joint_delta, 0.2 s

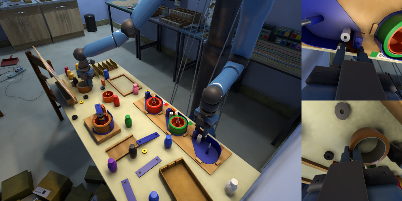R joints 24 37 37 0 -75 -69, 578 -437 26, 0 0 -100, 70 -71 0, 11. L joints 14 -19 113 0 -94 -13, 309 271 40, 0 0 -100, 1 -100 0, 35. Torso joints 779. Base. Camera 829 532 694, -47 -59 -66, -78 62 0

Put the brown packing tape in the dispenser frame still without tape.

R500482564500455499489 L501499520500482499500 B500500500
